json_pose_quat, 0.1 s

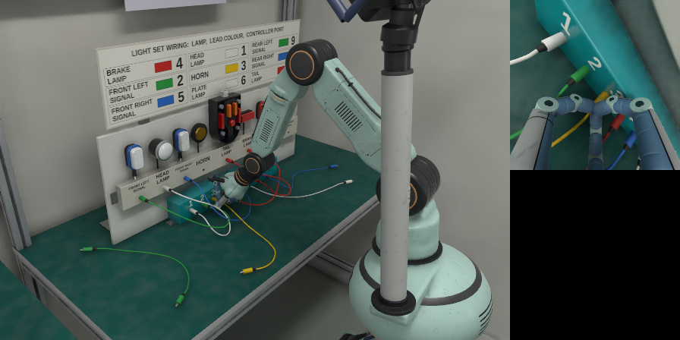R 562 18 34, 63 4 -77, 31 -93 21, 2, tips 0 -9 133, 5 3 129, -9 7 133. Base. Camera -292 937 774, 54 -71 -44, -79 -62 2
{"arm": {"position": [0.562, 0.018, 0.034], "rotation": [0.048, 0.923, 0.185, 0.333], "gripper": 0.002, "thumb": [0.000, -0.009, 0.133], "index": [0.005, 0.003, 0.129], "middle": [-0.009, 0.007, 0.133]}, "base": [0.000, 0.000, 0.000]}

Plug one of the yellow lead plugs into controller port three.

{"arm": {"position": [0.559, 0.017, 0.034], "rotation": [0.048, 0.923, 0.185, 0.334], "gripper": 0.000, "thumb": [0.000, -0.003, 0.128], "index": [0.003, 0.001, 0.128], "middle": [0.000, 0.000, 0.127]}}
